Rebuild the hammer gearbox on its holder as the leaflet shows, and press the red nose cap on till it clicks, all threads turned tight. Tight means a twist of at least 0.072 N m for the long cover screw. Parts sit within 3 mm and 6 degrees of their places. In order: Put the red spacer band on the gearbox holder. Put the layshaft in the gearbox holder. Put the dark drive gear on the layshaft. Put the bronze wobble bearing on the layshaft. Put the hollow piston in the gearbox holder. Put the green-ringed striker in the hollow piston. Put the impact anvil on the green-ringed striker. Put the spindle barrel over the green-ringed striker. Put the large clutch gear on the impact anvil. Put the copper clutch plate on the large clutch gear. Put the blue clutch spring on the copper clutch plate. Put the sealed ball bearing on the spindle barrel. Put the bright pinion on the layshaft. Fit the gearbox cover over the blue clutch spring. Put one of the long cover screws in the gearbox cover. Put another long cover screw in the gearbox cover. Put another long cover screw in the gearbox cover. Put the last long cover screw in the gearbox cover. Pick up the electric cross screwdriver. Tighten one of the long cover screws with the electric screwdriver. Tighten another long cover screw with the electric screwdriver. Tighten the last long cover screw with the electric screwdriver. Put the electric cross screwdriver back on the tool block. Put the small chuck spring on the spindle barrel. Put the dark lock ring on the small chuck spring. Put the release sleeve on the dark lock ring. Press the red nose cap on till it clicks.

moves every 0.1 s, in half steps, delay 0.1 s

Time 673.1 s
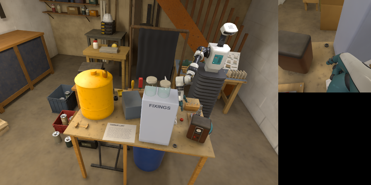C535 R607709505548587487447517417072t515488623i515606623m507544574r490540566l478539559e643671598

Re493534497
Re492534495
Re492532495
Re491532493
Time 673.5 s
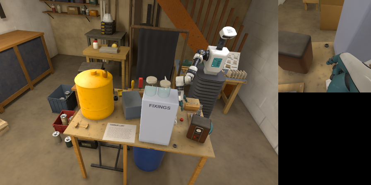C535 R608709505548587487447516417072t515488623i515606623m507544574r490540566l478539559e642679598

Re492536491
Re492536491
Re491534489
Re491532489
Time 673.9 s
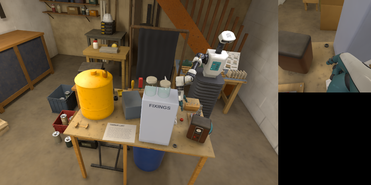C535 R608709505548587487447516417072t515488623i515606623m507544574r490540566l478539559e641688596

Re493532488
Re493530488
R502494503e490530487
Re492530486
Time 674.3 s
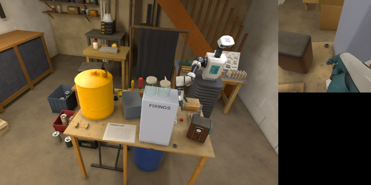C535 R608709505548587487447517417072t515488623i515606623m507544574r490540566l478539559e640695593

Re491530485
R504494502e491528485
Re493528484
Re493526484
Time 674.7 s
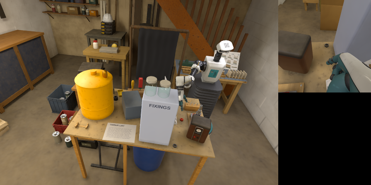C535 R608709506548587487447517417072t515488623i515606623m507544574r490540566l478539559e638702590

Re491526482
Re491526482
Re493526481
Re493524481
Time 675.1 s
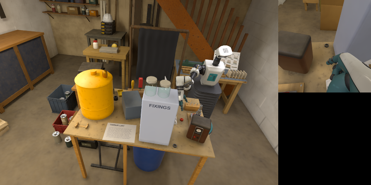C535 R608709506548587487447516417072t515488623i515606623m507544574r490540566l478539559e637708586

Re493522481
R504496502e494518485
R504498502e495516487
Re496512489
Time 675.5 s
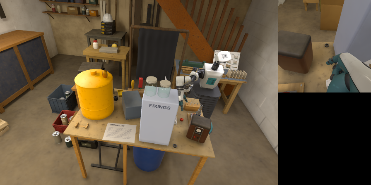C535 R608709505548587487447517417072t515488623i515606623m507544574r490540566l478539559e636714582

R502502503500500500500e496514489
Re496510489
R503500501e497510490
Re498508489
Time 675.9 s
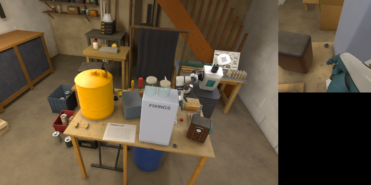C535 R608709506548587487447516417072t515488623i515606623m507544574r490540566l478539559e635716580

hold
Re499504494
hold
hold
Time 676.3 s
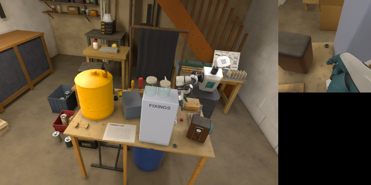C535 R608709506548587487447516417072t515488623i515606623m507544574r490540566l478539559e635718578

hold
hold
hold
hold
hold
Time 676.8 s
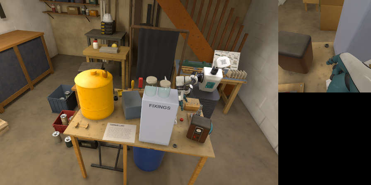C535 R608709506548587487447516417072t515488623i515606623m507544574r490540566l478539559e635718578

hold
hold
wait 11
R496488498491498501500t500504501i500496501
R491474493482494501500t500517502i500481502
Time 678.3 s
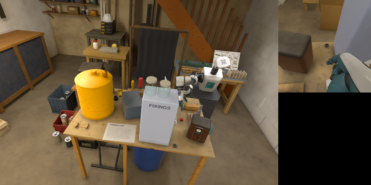C535 R608709505548587487448516416072t515488623i515606623m507544574r490540566l478539559e635718578

R489456493472492500500
R490442494466492502500t500513500i500486500
R492426495462494499500t500510500i500488500
R496416498461494497500t500512500i500488500
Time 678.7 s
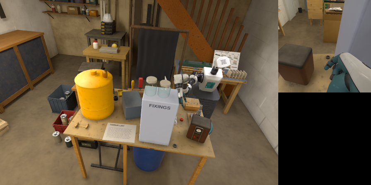C535 R605700503548583472452498412044t515506625i515586625m507544574r490540566l478539559e631718580

R501408502460494499500t500513500i500488500
R503408505461494497500t500510500i500488500
R504404511461494497500t500509500i500495500
R506402518461494497500t500508500i500495500
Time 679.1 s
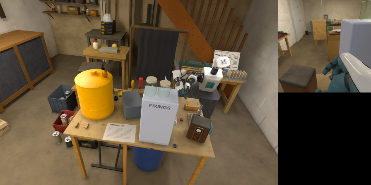C535 R605681502552571453456475414022t515519625i515570625m507544574r490540566l478539559e627715583

R508400521461494497500t500501499i500496499r500500499
R508402525463492496500t500506498i500490498m500500498r500501498l500500499
R512400532460492496500t500503500i500498500m500500501r500501500l501500500
R512400539460492496500t500508499i500496499m500500499r500500499l501500499
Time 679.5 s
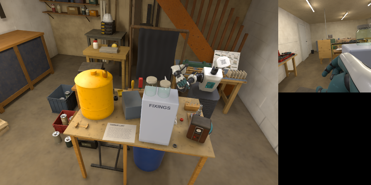C535 R606660506556555438459453422012t515526624i515563624m507544573r490540565l478539559e623712586

R514402543463492496500t500500501i500504501m500500502r500500501l500500501
R514400547463492496500
R517406553463490496500
R519408559462490495500
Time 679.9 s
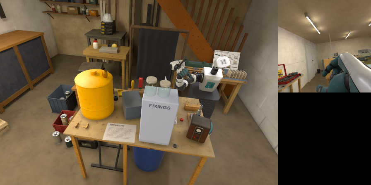C535 R608640515561535429462434435012t515528624i516566625m507544575r490540566l478539559e620709589

R519408563464490494500
R518412566466488494500
R520416569467488496500
R522420576465488495500
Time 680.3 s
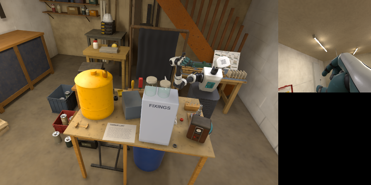C535 R612621528567515428464421450013t515527625i516566625m507544575r490540566l478539560e616707593

R524422579465488495500
R522426580467488496500
R521430583469486495500
R523432586469486495500
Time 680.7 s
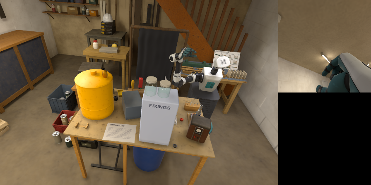C535 R616605544573496432465412467013t515527625i516566625m507544575r490540566l478539560e613705597

R524436591469486495500
R524440591471484494500
R524446595471484494500
R525450597472484496500
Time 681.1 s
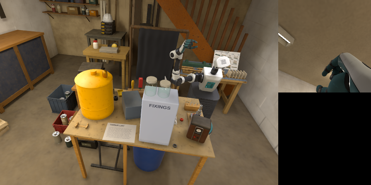C535 R620592563580479443464408483013t515527625i516566625m507544575r490540566l478539560e610702602

R523454598472484496500
R522458599472484496500
R515466603475486496500
R502478594482490497500
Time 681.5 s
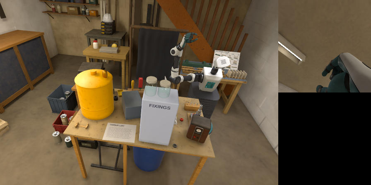C535 R624583584584467458462408497013t515527625i516566625m507544575r490540566l478539560e607701607

R471504545495502496500
R440530489510516497500
R425546452520522498500
R427548444522522498500
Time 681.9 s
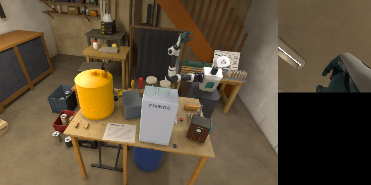C535 R615586589581464454459409499013t515527625i516566625m507544575r490540566l478539560e602703616

R433550442523520496500
R437552445523520496500
R435556446522520498500
R434558448522518498500
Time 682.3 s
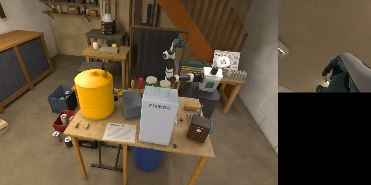C535 R600597576572471437456411491013t515527625i516566625m507544575r490540566l478539560e599708623

R435562450524518497500
R437564454524518497500
R438568458523516500500
R437572461523516500500
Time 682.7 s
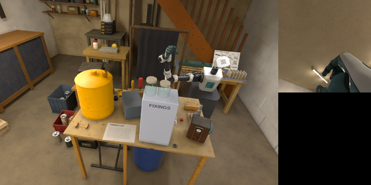C535 R585612565563482425453414482013t515527625i516566625m507544575r490540566l478539560e598712628

R437574465525516499500
R439574469525516499500
R440578470525516499500
R443580471525516499500
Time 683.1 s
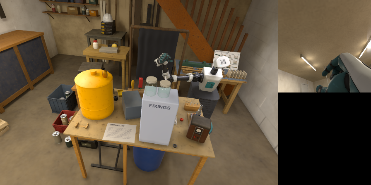C535 R571629557554495416450418472013t515527625i516566625m507544575r490540566l478539560e597715633

R445582474525514499500
R447584478525512499500
R449586481525512499500
R452588482525512499500
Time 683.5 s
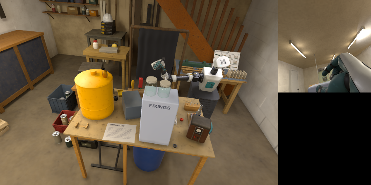C535 R558647551546510412446424463013t515527625i516566625m507544575r490540566l478539560e596717636

R454590485526512501500
R458590488524512502500
R459594490525510504500
R462596490528510504500
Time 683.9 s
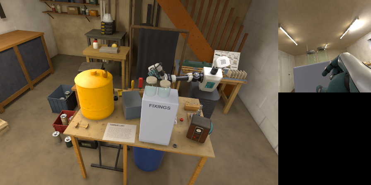C535 R548668548539526411443431455013t515527625i516566625m507544575r490540566l478539560e596720639

R467596492528508504500
R473598490527508502500
R486600488526502501500
R500602481526498496500
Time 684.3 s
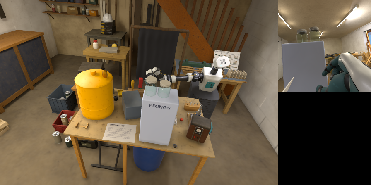C535 R540689545533544416442440446013t515527625i516566625m507544575r490540566l478539560e596722640

R522596471522492489500
R539590463519488484500
R550584459517486481500
R551586460514486477500
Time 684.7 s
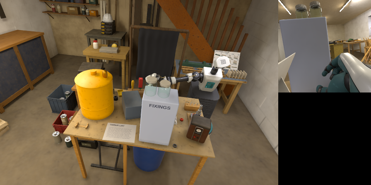C535 R545710539543552426441454434013t515527625i516566625m507544575r490540566l478539560e597727638

R537594476513492476500
R519598493513500478500
R506582506510506482500
R502560511508506486500
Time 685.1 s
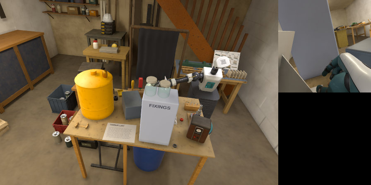C535 R551731534554551433438470428013t515527625i516566625m507544575r490540566l478539560e598734637

R502532511505504492500
hold
hold
hold
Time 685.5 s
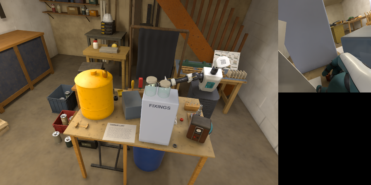C535 R551737536555550433435476428013t515527625i516566625m507544575r490540566l478539560e598736640

hold
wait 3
R502502508505502501500
R501506513513504502500
R498510515515504502500
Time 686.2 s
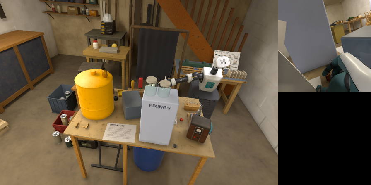C535 R551738536554551434434476428013t515527625i516566625m507544575r490540566l478539560e598736641

R496510516515504502500
R496512516518504503500
R497512518518504503500
R499512517516506504500
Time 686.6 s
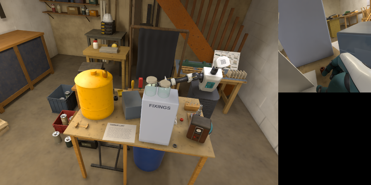C535 R549741539551560439433484428013t515527625i516566625m507544575r490540566l478539560e598735642

R499512517516506504500
R498510515516504504500
R497506514513504502500
R499502510507502500500
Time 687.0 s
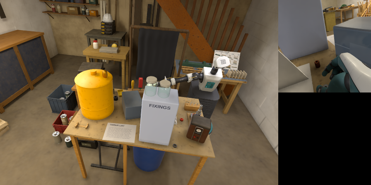C535 R548745542548568445430491429013t515527625i516566625m507544575r490540566l478539560e598735642

hold
R504496502501500502500
hold
hold
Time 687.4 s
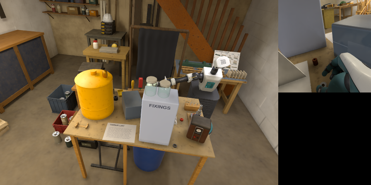C535 R547745543547570447430493429013t515527625i516566625m507544575r490540566l478539560e598735642

R504512502
R504528502
R505534504
R504526502500500500500
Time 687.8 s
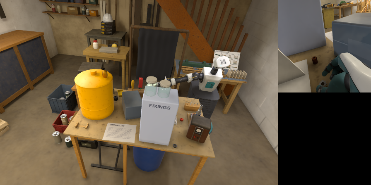C535 R547749543547571447430493429013t515527625i516566625m507544575r490540566l478539560e598736643

R504512502
hold
hold
hold
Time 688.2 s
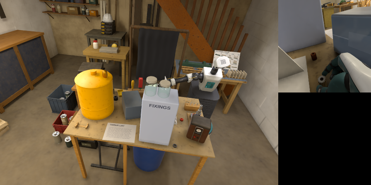C535 R548753543547571447430493429013t515527625i516566625m507544575r490540566l478539560e599737643

Rt500506500i500496500
hold
Rt500506500i500496500
Rt500505500i500495500
Rt499500500i500495500
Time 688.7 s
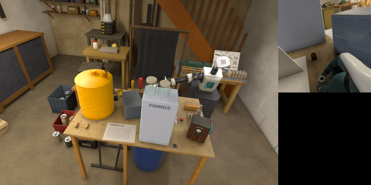C535 R547753543547571447430493429006t515532625i516563625m507544575r490540566l478539560e599737643

Rt500505498i500495498m500500499
Rt501511496i502491496m500500497r500500497l501500498
Rt502516494i502488495
R504492502t502515495m500500497r500500497l501500497
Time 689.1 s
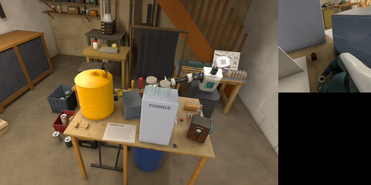C535 R547753543547571447430493429004t515533624i516561625m507544574r490541565l479539559e599737643

R504480502t502513496m500500497r500500497
R505472504t501513496m500500497l500500498
R505470504m500500497r500500497l500500498
R502478503
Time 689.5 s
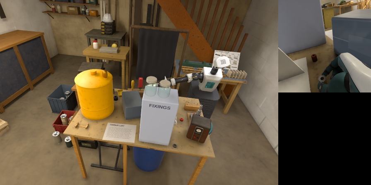C535 R548750543547571447430493429003t515534624i515561625m507544570r490540562l479539556e598736643

R502486503m500500497r500500497l500501498
hold
Rt502513496m500500497r500501498l500501498
hold
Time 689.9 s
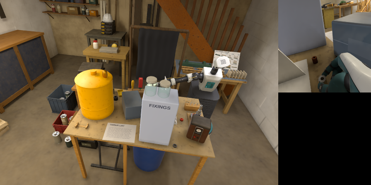C535 R547748543547571447430493429003t515534624i515561625m507544566r491540559l479540554e598736643

R504494502m500500497r499501498l500501498
R503490498492502498500
R505486492485504495500
R506482490481504495500m499501499r500502499
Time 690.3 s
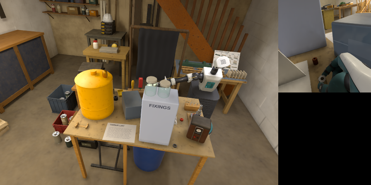C535 R548747543547568444429492430003t515534624i515561625m507544563r490541556l478542551e598735643

R506480490479506496500
R506480490478506494500
R506480490480506493500
R506478487478506494500
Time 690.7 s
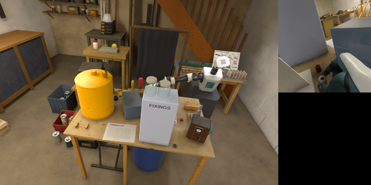C535 R548743539547557433426485435004t515534624i515561625m506545562r490543556l478542551e598734647

R506472487477504493500
R507452489475502485500
R509430488473502479500
R510414489473500474500
